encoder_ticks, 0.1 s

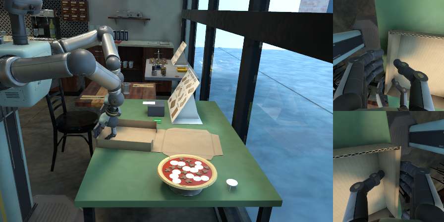R joints 105 17 -123 103 -54 27 3, 418 -45 829, -32 12 -94, -94 11 34, 21, tips 0 -18 144, 23 21 146, 0 20 146, -23 20 146. L joints 113 24 -122 112 -59 23 -11, 430 93 875, -19 -6 -98, 97 -13 -18, 23, tips 0 21 145, 23 -19 146, 0 -19 146, -23 -20 147. Torso joints 676. Base. Camera 656 -1282 1459, 6 93 -36, 100 -5 4
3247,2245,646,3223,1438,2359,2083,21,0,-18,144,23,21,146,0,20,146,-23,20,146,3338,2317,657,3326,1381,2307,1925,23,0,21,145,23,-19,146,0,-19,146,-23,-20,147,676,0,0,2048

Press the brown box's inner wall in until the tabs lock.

3245,2243,645,3220,1437,2359,2084,6,0,-16,144,23,20,146,0,17,146,-23,15,146,3314,2299,644,3281,1379,2341,1893,23,0,22,145,23,-20,146,0,-20,146,-23,-20,147,675,0,0,2048
